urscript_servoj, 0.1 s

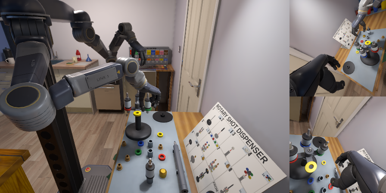R joints 58 60 -89 104 57 -61 5, 483 -141 242, 1 0 -100, 77 64 0, 47, tips 15 16 125, 24 78 125, 6 78 125, -10 40 66, -21 39 59. L joints 64 56 -58 123 67 -95 5, 411 201 373, 0 0 -100, -83 56 0, 44, tips 15 -17 124, 24 -76 125, 6 -76 125, -10 -40 66, -22 -39 59. Torso joints 789. Base. Camera 485 -734 565, -3 91 -42, 100 4 0
servoj([1.0164, 1.0460, -1.5583, 1.8226, 0.9983, -1.0593, 0.0880]) # right
rq_move(129) # right
set_thumb([0.015, 0.016, 0.125]) # right
set_index([0.024, 0.078, 0.125]) # right
set_middle([0.006, 0.078, 0.125]) # right
set_ring([-0.010, 0.040, 0.066]) # right
set_little([-0.021, 0.039, 0.059]) # right
servoj([1.1178, 0.9746, -1.0063, 2.1398, 1.1741, -1.6631, 0.0851]) # left
rq_move(139) # left
set_thumb([0.015, -0.017, 0.124]) # left
set_index([0.024, -0.076, 0.125]) # left
set_middle([0.006, -0.076, 0.125]) # left
set_ring([-0.010, -0.040, 0.066]) # left
set_little([-0.022, -0.039, 0.059]) # left
set_torso([0.789])
set_base([0.000, 0.000, 0.0000])

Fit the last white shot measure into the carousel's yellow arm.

servoj([1.1606, 1.0411, -1.5955, 1.7785, 1.1047, -1.0072, -0.1118]) # right
rq_move(128) # right
set_ring([-0.010, 0.041, 0.065]) # right
servoj([1.1162, 0.9765, -1.0056, 2.1384, 1.1745, -1.6634, 0.0858]) # left
set_little([-0.021, -0.039, 0.058]) # left
